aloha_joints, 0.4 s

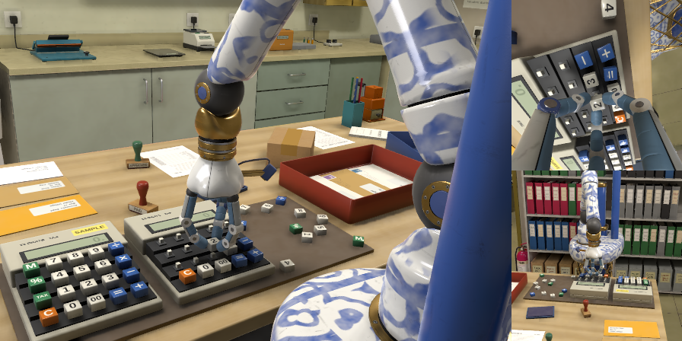R joints -12 26 6 122 -4 33 -119, 427 114 75, 0 1 -100, -76 65 1, 20, tips 0 -19 146, 16 8 146, -15 8 146. Torso joints 531. Base. Camera -241 437 487, 80 -48 -36, -49 -87 6
[-0.207, 0.449, 0.101, 2.125, -0.062, 0.569, -2.079, 0.14, 0.000, -0.019, 0.146, 0.016, 0.008, 0.146, -0.015, 0.008, 0.146, 0.531, 0.000, 0.000, 0.000]

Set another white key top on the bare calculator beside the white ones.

[-0.205, 0.472, 0.099, 2.127, -0.066, 0.543, -2.077, 0.04, 0.000, -0.011, 0.142, 0.007, 0.004, 0.142, -0.006, 0.003, 0.142, 0.531, 0.000, 0.000, 0.000]
